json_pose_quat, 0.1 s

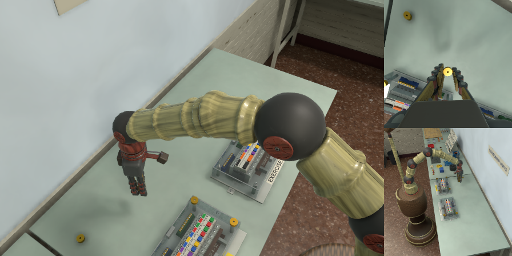R 674 -122 121, 2 0 -100, 26 -97 0, 23. Base. Camera 349 320 975, 22 -63 -74, -94 -33 0
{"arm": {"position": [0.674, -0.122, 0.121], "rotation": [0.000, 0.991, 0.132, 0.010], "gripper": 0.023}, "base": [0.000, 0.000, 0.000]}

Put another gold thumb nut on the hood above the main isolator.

{"arm": {"position": [0.613, -0.152, 0.122], "rotation": [0.005, 0.953, 0.302, 0.003], "gripper": 0.014}}
